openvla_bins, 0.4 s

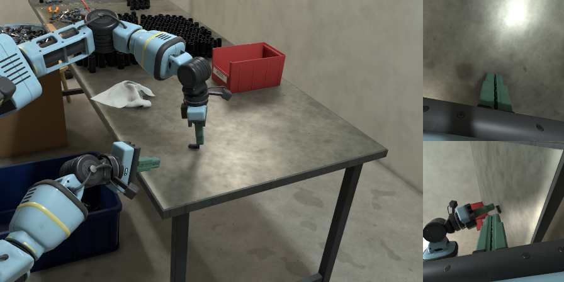R -142 53 1149, 65 -7 75, -23 93 28, 0. L -33 -5 1344, 6 85 52, -5 52 -85, 2. Camera 735, 7 -85 -52

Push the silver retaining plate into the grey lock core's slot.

128 128 128 128 128 128 0 116 127 132 130 120 148 0
